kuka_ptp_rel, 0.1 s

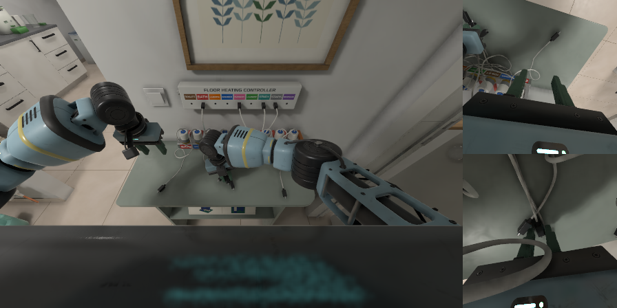R joints 80 -4 -96 60 73 -90 -121, 449 19 24, -8 -22 -97, 14 -97 21, 22. L joints 74 52 -59 116 69 -99 57, 447 259 208, 19 0 -98, -1 100 0, 50. Torso joints 505. Base. Head 0 51. Camera 107 1 605, 63 0 -77, 0 -100 0

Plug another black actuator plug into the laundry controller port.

R: PTP_REL {A1 -0.58, A2 1.66, A3 1.33, A4 1.12, A5 0.59, A6 1.80, A7 -1.02}
L: PTP_REL {A1 -0.05, A2 0.10, A3 0.03, A4 -0.03, A5 0.02, A6 0.09, A7 -0.10}
